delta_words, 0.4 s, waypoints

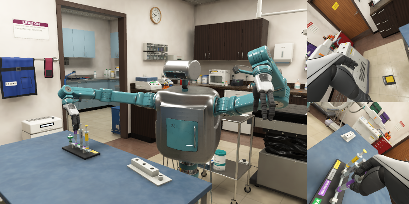R -442 366 1275, 1 100 -3, 57 -3 -82, 8, tips 15 34 124, 24 58 126, 6 57 126. L 377 172 799, 0 100 0, 10 0 100, 96, tips 15 12 123, 21 -106 124, 4 -106 125. Base. Camera 508, 0 17 99, 100 0 0

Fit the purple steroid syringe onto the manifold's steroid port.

R down 8 tipaway 0 close 8t501513496i498493497m500494497 L right 0 B500500500
